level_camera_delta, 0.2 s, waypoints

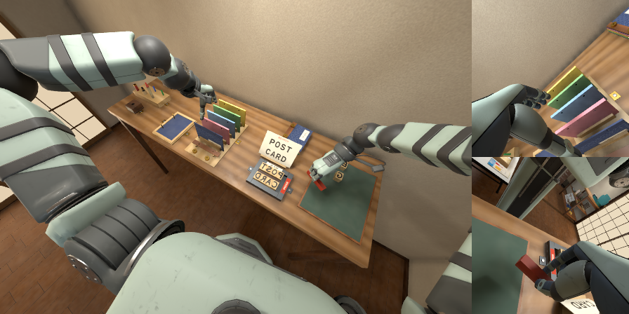R 288 515 241, 0 100 0, -92 0 -39, 3, tips 13 26 104, 14 48 105, 5 37 55, -8 34 50. L -100 386 458, 0 100 0, -37 0 -93, 81, tips 13 10 103, 18 -89 104, 3 -89 105, -11 -90 102. Base. Camera 591, 0 84 54, 100 0 0

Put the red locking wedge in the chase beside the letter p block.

R462500501501539500497t502510496i502491496m500500499r500500498 L500500500500500500500 B500500500
